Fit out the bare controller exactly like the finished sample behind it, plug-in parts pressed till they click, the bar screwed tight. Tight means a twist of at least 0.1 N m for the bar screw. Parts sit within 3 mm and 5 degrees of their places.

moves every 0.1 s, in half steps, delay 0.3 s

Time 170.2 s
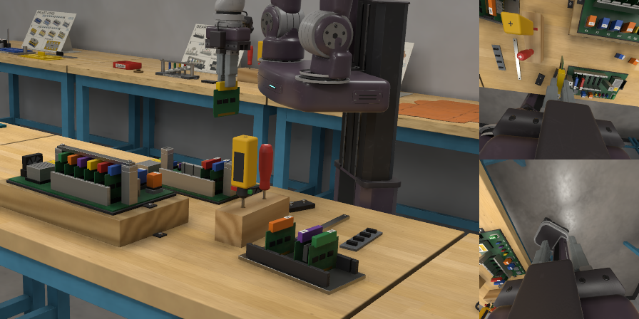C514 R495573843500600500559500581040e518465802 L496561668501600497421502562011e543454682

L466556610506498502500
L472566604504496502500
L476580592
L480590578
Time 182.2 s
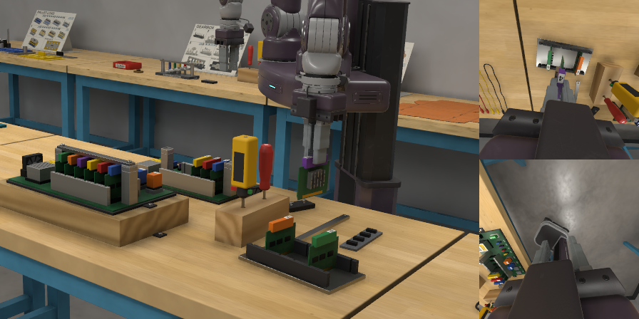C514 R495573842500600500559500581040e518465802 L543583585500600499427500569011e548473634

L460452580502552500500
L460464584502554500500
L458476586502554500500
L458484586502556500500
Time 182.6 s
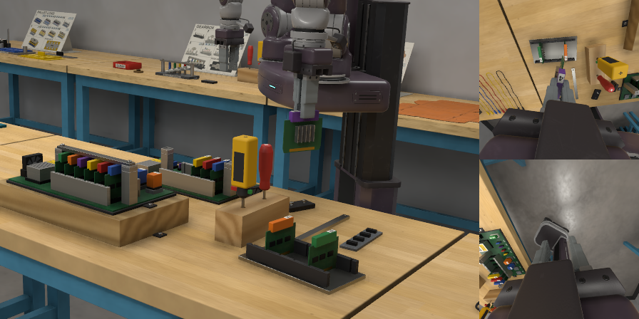C514 R495573842500600500559500581040e518465802 L536562598500600499450501587011e547461651

L458490586502556500500
Re500502500 L458494586502556500500e504480548
L458500586502556502500
L458504586504556502500
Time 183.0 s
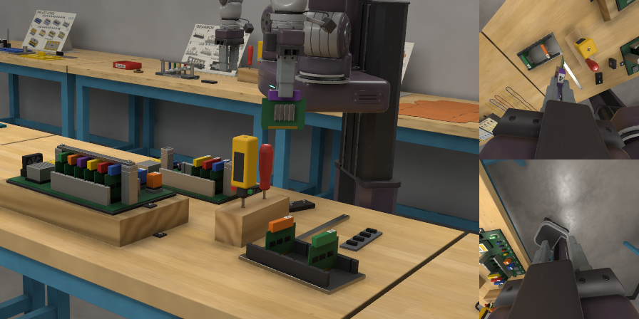C514 R495573843500600500559500581040e518465802 L527556616500600499489501599011e546455667

L458508586504556500500
L458508586502556500500
L458512584502556502500
L458516586504556502500
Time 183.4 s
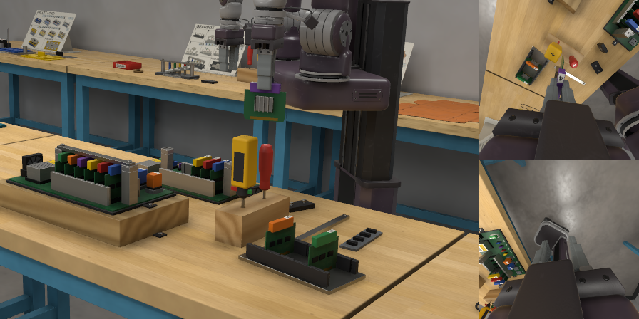C514 R495573843500600500559500581040e518465802 L518556634500600499530501596011e548452677

L458518586504556502500
L458520584502556502500
L458522584502554502500
L458526584504554500500
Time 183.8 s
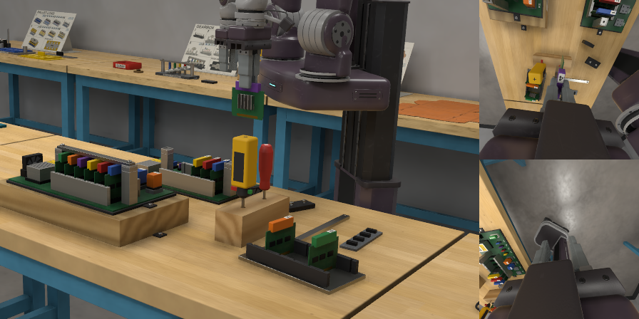C514 R495573843500600500559500581040e518465802 L510558650501600499562501579011e548452681

L458528584504554500500
L458530584504554502500
L460532584504554502500
L460534582504554502500
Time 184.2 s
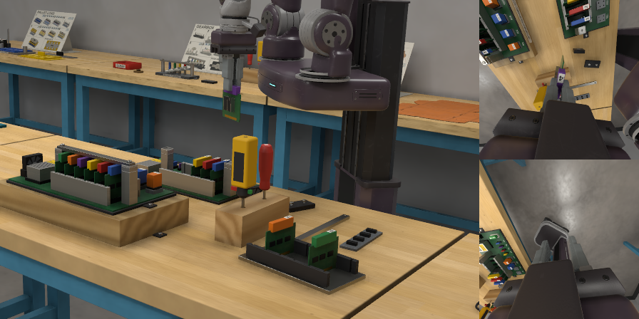C514 R495573843500600500559500581040e518465802 L499564671501600498590500543011e542454683

L460538580504554500500
L460542580502552500500
L462546578502550502500
L464550578504550502500
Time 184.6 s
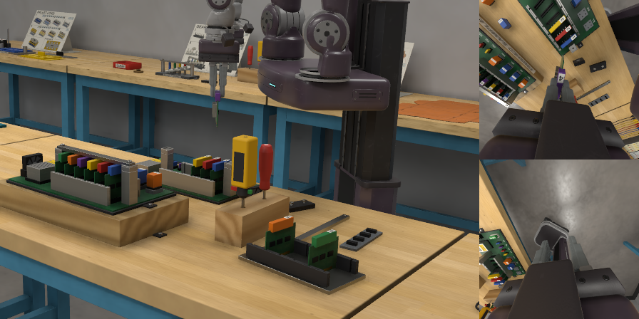C514 R495573843500600500559500581040e518465802 L490571689500600499600500504011e531457687

L464558574504550500500
L466566568502546500500
L476576552502534502500
L486580532502522502500
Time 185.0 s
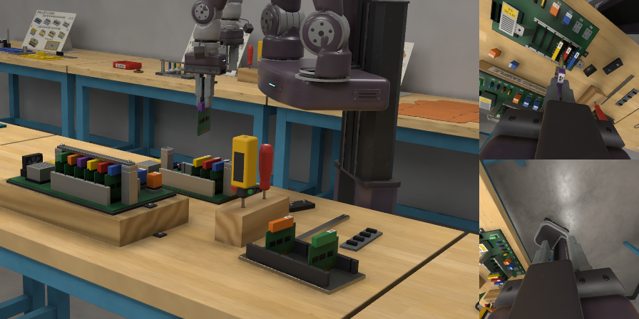C514 R495573843500600500559500581040e518465802 L482581706501600499594499466011e517464696

L494566514502512502500
L498544502
L502522498
hold
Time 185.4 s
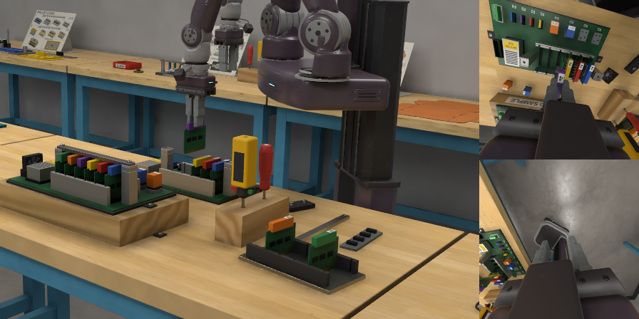C514 R494573843500600500559500581040e519465802 L476597717501600499582498443011e504477706

hold
hold
hold
hold
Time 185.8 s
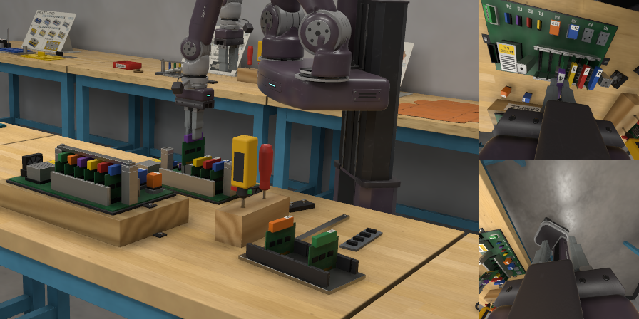C514 R495573843500600499559500581040e518465802 L475603717500600500581500442011e501482707

L504500496
hold
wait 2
L500506498
L498514498
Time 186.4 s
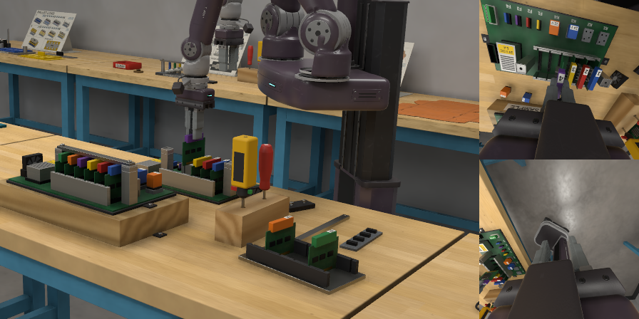C514 R495573843500600499559500581040e518465802 L476603717500600500581500442011e501482707

L500518498502498500500
L502520498
L500524498
L500528498
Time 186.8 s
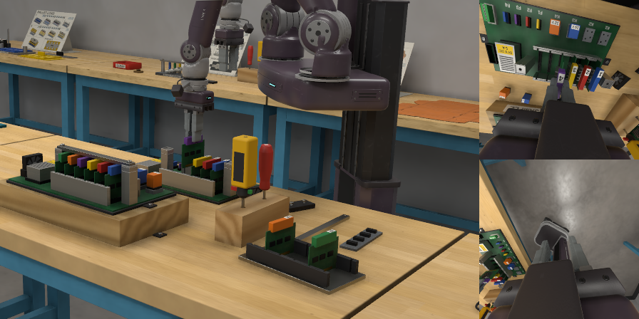C514 R495573843500600499559500581040e518465802 L475606717501600500581500442011e500483708

L502532498
L502530500
L500522500
L500514498
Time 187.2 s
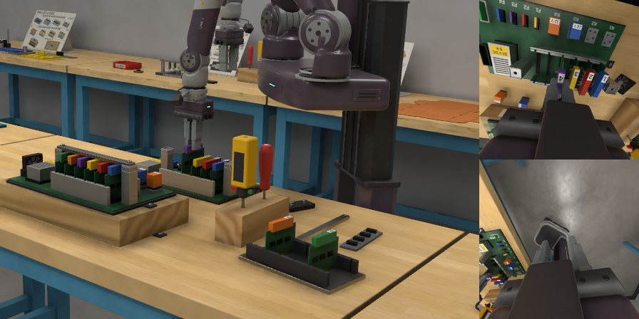C514 R495573843500600499559500581040e518465802 L475612717501600500582499442011e497488708

L500510498
L500510500
L500510500
L502514500
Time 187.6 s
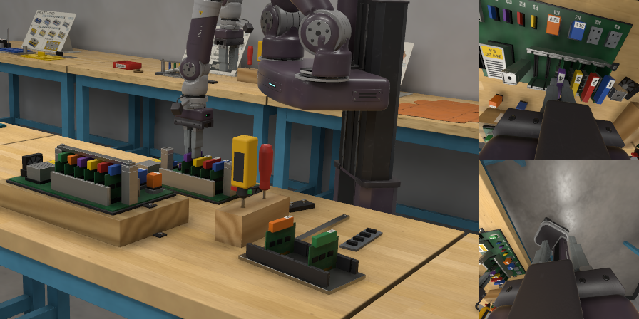C514 R495573843500600499559500581040e518465802 L475616717501600500582500442011e495492709

L500516500
L500516500
L500512500
hold
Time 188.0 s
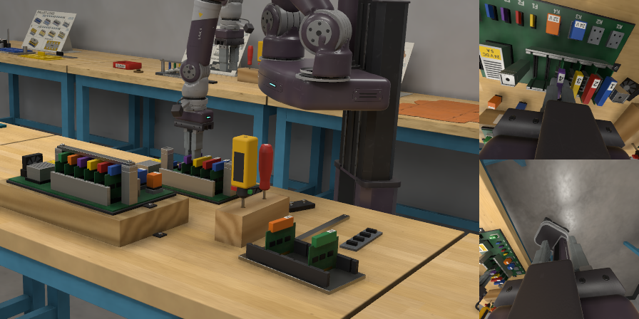C514 R495573843500600499559500581040e518465802 L475618717500600500582500442011e495494710

hold
L500504500
L500496498
hold
hold
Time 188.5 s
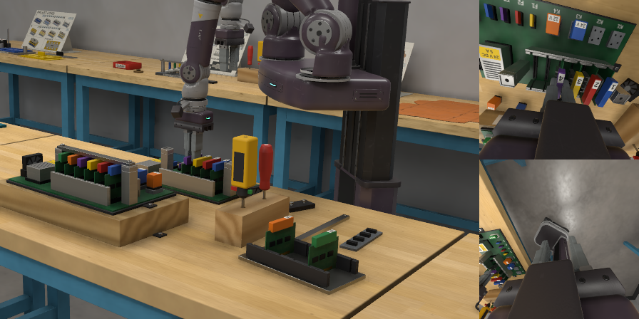C514 R495573843500600499559500581040e518465802 L475618717501600500582500442011e494494710

hold
L500496500500500502510
L500496500500500500505
hold
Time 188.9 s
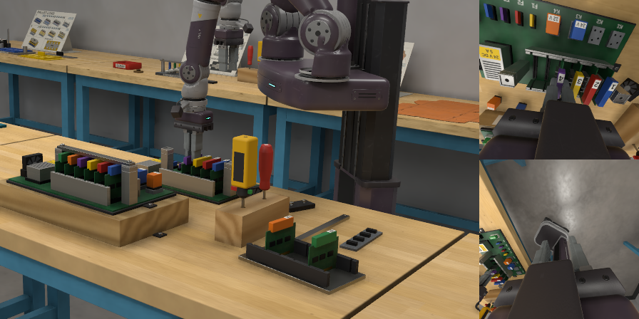C514 R494573843500600499559500581040e518465802 L475618717501600500582499442011e494494710

hold
hold
hold
L502482498
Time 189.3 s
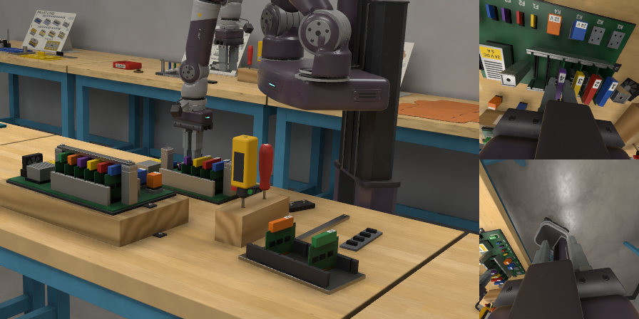C514 R494573843500600499559500581040e518465802 L475618717501600500582499442016e495494710

L504462496
L506436490500494502500
L512418478500486500500
L520412460500472500500
L526416444500460500500
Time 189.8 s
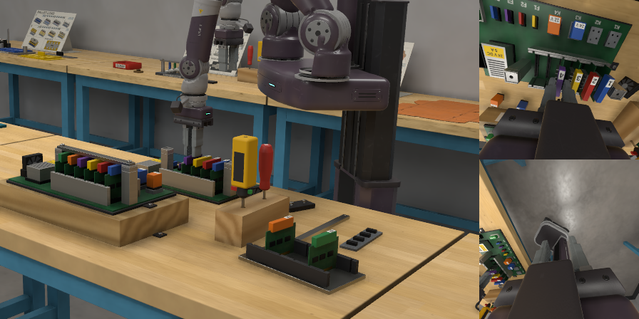C514 R494573843500600499559500581040e518465802 L475614717501600500582500442016e496490709

L530426432500454498500
L534436426500450498500
L534446424498446498500
L536454422498444498500
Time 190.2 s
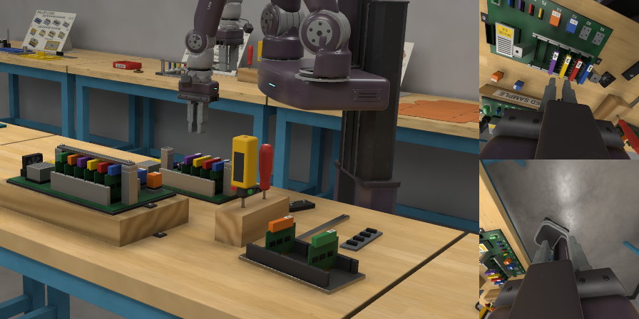C514 R495573843500600499559500581040e518465802 L478598711499600501589501455016e506475701

L536460418498442498500
L536464418498442498500
L538468416498442498500
L538472414498442498500
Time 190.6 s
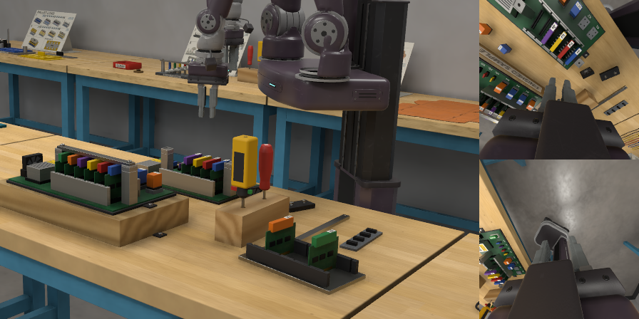C514 R495573843500600499559500581040e518465802 L486583694499600501600501497016e518464690

L536476416498442498500
L536478414498440500500
L538482414498440498500
L538484414498440498500
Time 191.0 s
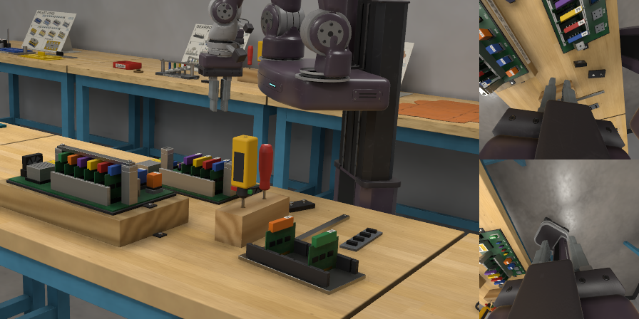C514 R495573843500600499559501581040e518465802 L494576676499600501592500539016e528459681

L538486414496440498500
L538490414496440498500
L538494412498438498500
L538496412498438498500
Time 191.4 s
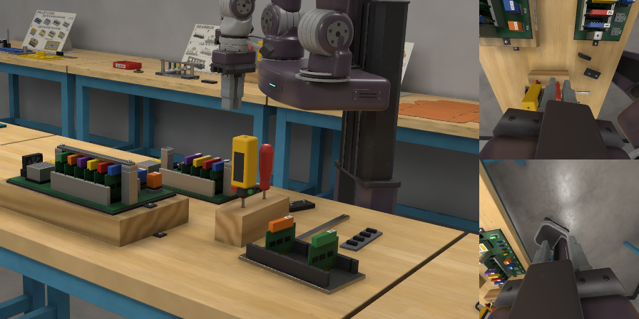C514 R495573843500600499559501581040e518465802 L502572659499600502566500575016e536456676

L538500412498440498500
L538504414498440498500
L540508414498440498500
L540512414498440498500
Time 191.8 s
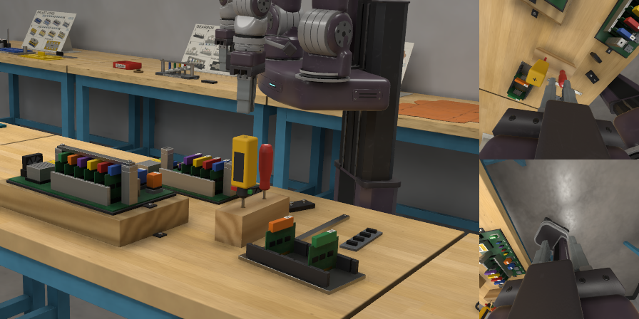C514 R495573843500600499559501581040e518465802 L510571641498600501526499596016e538457669

L538518414498440498500
L536524414498440498500
L536532418498442498500
L536544422498444498500
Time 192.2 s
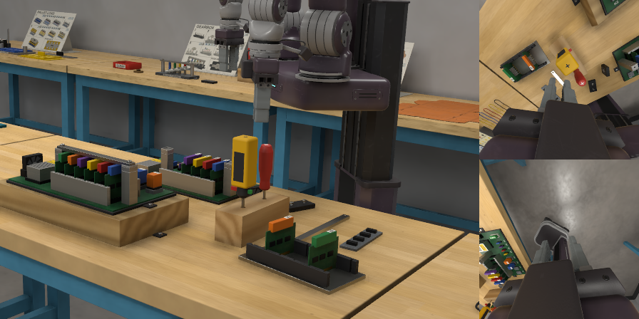C514 R495573843500600499559501581040e518465802 L518572623499600501483499598016e539459659

L532562428498450498500
L528580438498458498500
L518592460498472500500
L508594482498488500500
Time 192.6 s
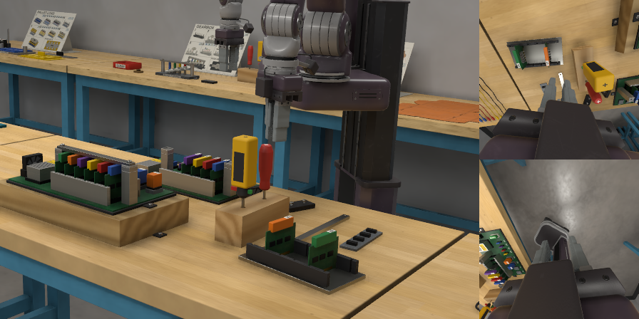C514 R495573842500600499559501581040e518465802 L526579605499600501443499582016e539466645

L502574496
L500548500
L500522502
L502506502498498500500
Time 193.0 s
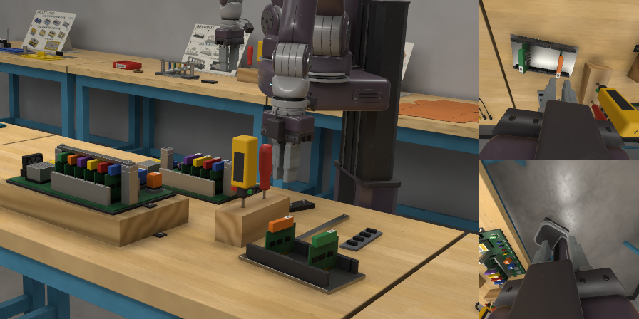C514 R495573842500600499559500581040e518465802 L530598596500600501427499568016e538480630

hold
hold
L500500502
hold
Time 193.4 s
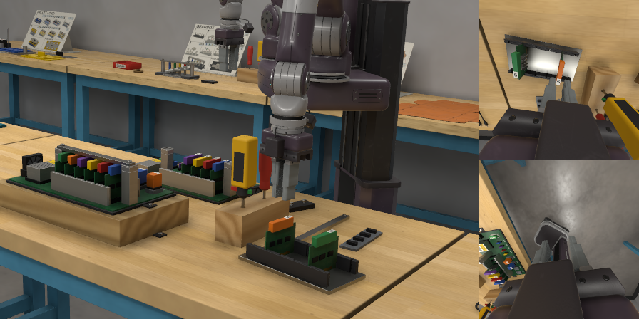C514 R495573842500600500559500581040e518465802 L530605596500600500427500568016e538485627

L500502500500500500510
L500510500
L498522502
L498536502
L500544500
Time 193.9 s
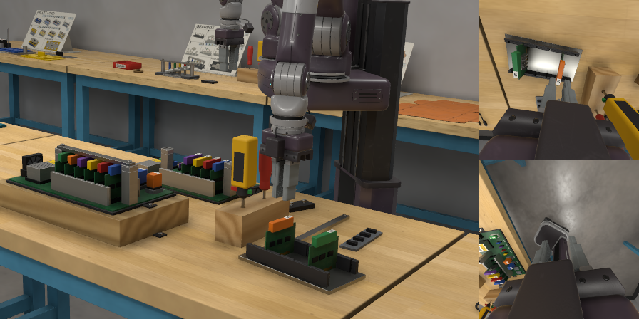C514 R495573842500600500559500581040e518465802 L530605596500600500426500568018e537485627

L500546500
L500538500
L500526502
L500514502
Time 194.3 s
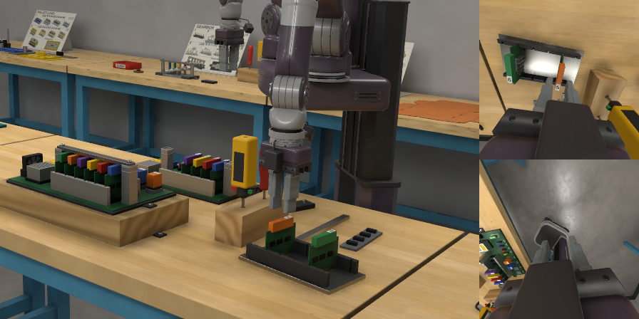C514 R495573842500600500559500581040e518465802 L530612596500600500426500568026e536491624

hold
hold
hold
hold
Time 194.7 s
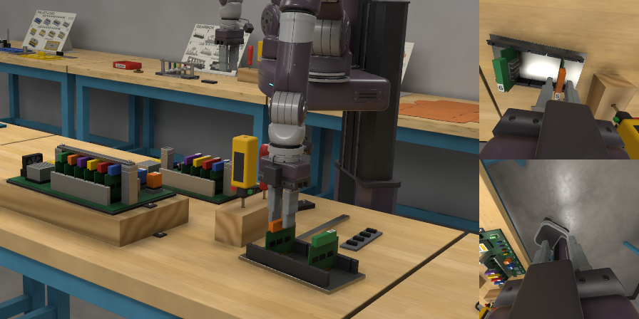C514 R495573842500600500559500581040e518465802 L530619596500600500426500568026e536496621

hold
L500498502
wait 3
L500498500500500500474
hold
hold
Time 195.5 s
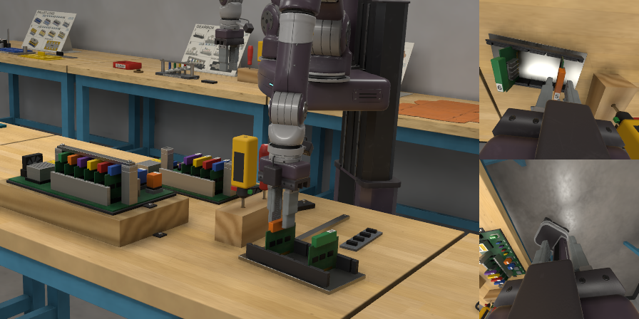C514 R495573842500600500559500581040e518465802 L530619597500600500426500568026e536496621

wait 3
L500482502
L500462502
L500432502
L502406502
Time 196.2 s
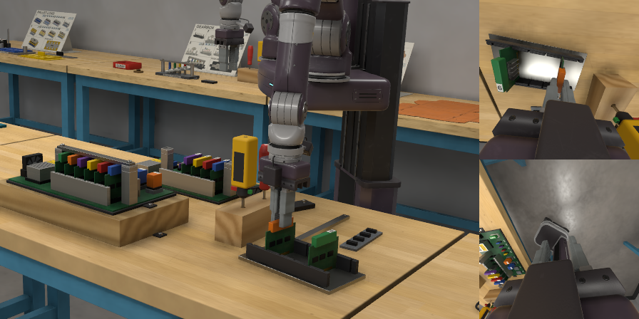C514 R495573842500600500559500581040e518465802 L530619597500600500426500568011e536496621

L502386502
L500374502
L500370502
L498372506
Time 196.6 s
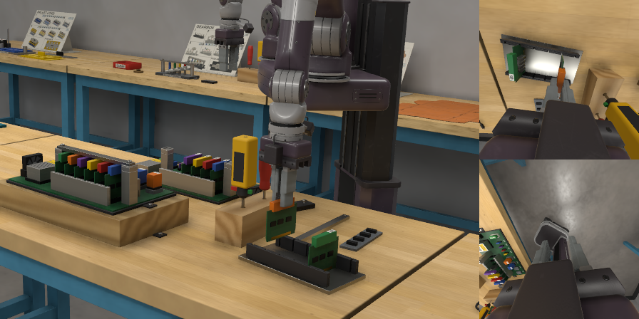C514 R495573842500600500559500581040e518465802 L530605596500600499426500568011e537485627

L490378524
L478388548
L466412576502498500500
L454434596
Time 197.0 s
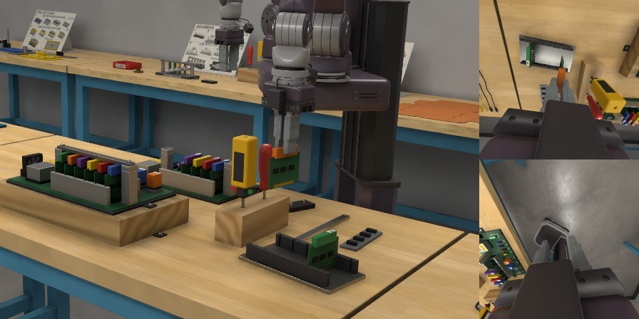C514 R495573842500600500559500581040e518465802 L529578597500600499426500568011e541468642

L450458608502498500500
L447474614504496500500
Re500502500 L447486616504496502500e508478560
L447494618
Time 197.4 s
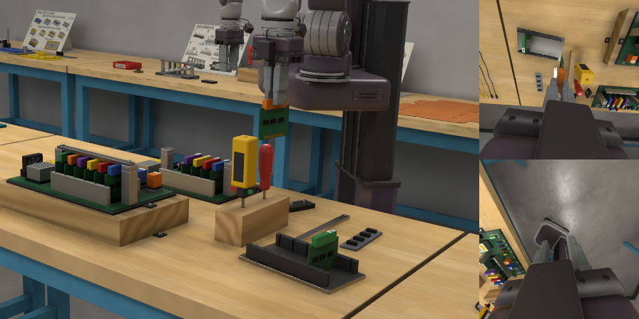C514 R495573842500600500559500581040e518465802 L522559612500600498426501567011e543457661

L447504618504498502500
L447510618504496502500
L447514616
L447520616504496502500
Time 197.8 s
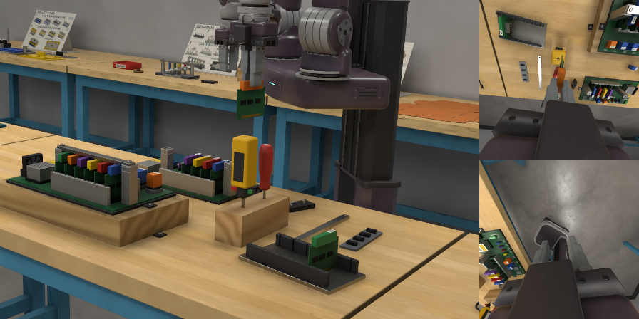C514 R495573843500600500559500581040e518465802 L510555637501600498424502565011e545452676

L447524614
L447528614504498502500
L447534614504496502500
L449538612
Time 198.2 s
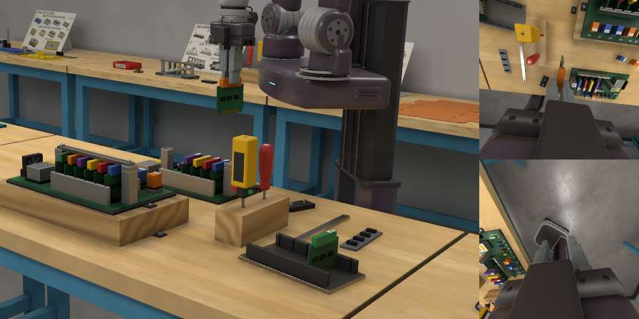C514 R495573843500600500559500581040e519465802 L498558661501600498422502563011e544452681

L449542612504498502500
L450548610504498502500
L452554606504496502500
L452562602
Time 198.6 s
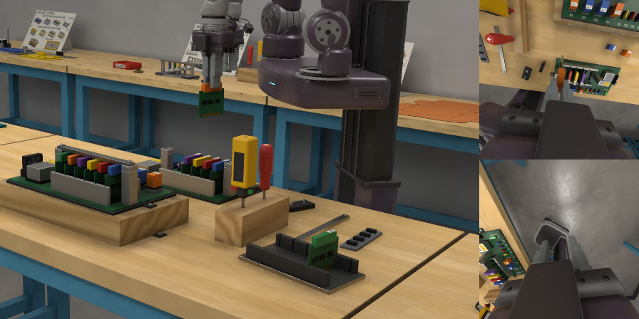C514 R495573843500600500559500581040e519465802 L487565686501600497421502561011e532455686

L456572596504498502500
L462584584
L474592560
L486590534502498504500
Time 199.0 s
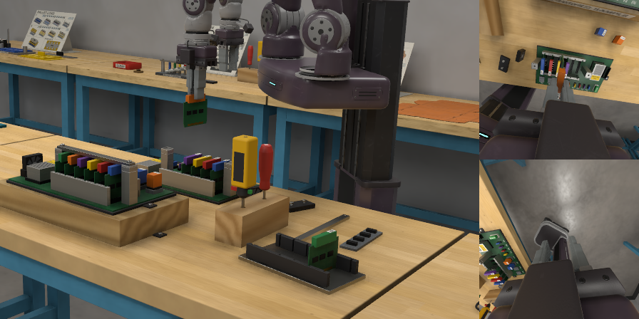C514 R495573843500600500559500581040e519465802 L475577709501600498419502559011e515464698

L494572514
L500548502502500502500
L502522498
L502506498
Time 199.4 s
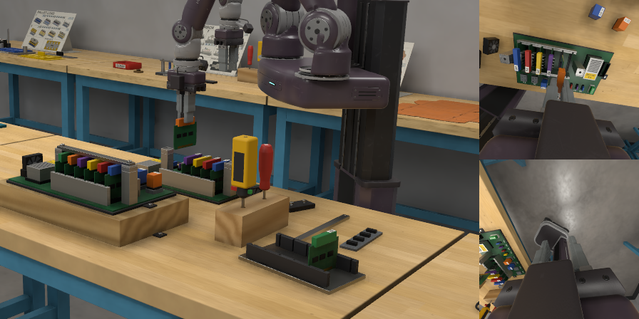C514 R494573843500600500559500581040e519465802 L469594722501600498419502558011e502479709

hold
hold
hold
hold
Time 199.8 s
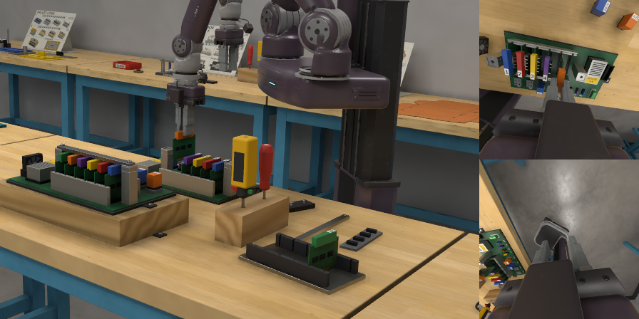C514 R495573843500600499559500581040e519465802 L469603723499600499419500558011e499483710

hold
L504500496
hold
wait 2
Re504510492 L502506498e502510498
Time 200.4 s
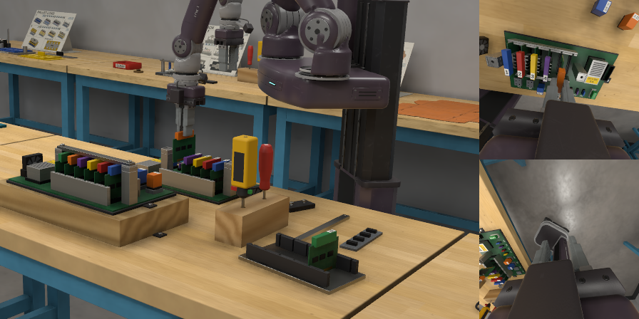C514 R495573843500600499559500581040e519465802 L469603722500600499419500558011e499483710

L502516496
L502520496502500498500
L502520498
L502526498500500500500
L500528498
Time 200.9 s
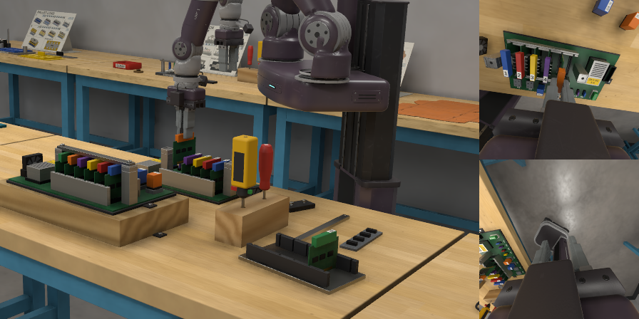C514 R495573843500600500559500581040e519467801 L469605722500600499419500558011e499485710

L502530498
L502530498
L502522498
L502514498
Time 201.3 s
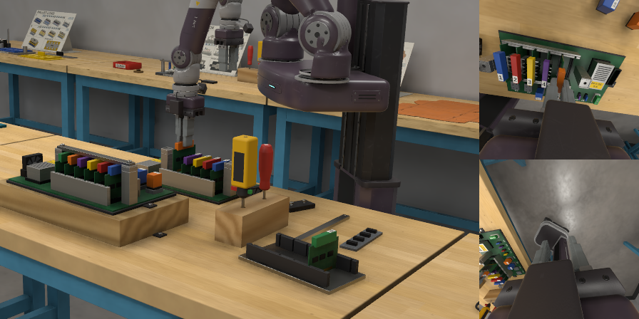C514 R494573843500600499559500581040e519467801 L469610722500600499419501558011e497490711

L502510498
L502508498
L504510500
L504512500
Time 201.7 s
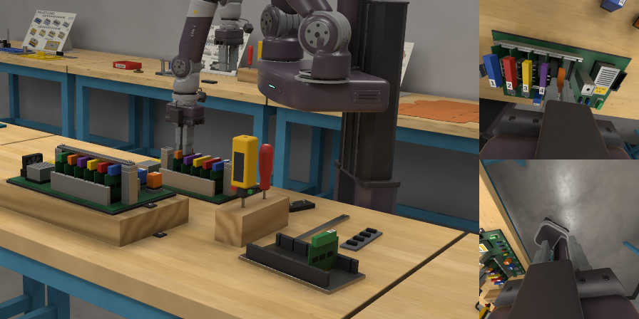C514 R494573843500600499559500581040e519467801 L469616722500600499419501558011e494494712

L502516500
L502516498
L502514498
hold
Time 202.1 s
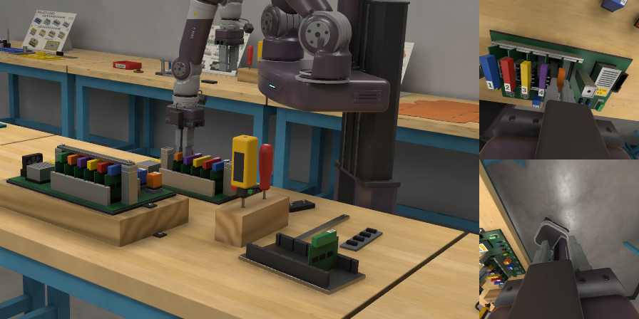C514 R495573843500600499559500581040e519467801 L469617722500600499419500558011e494495712

hold
L504504498
L502496498
hold
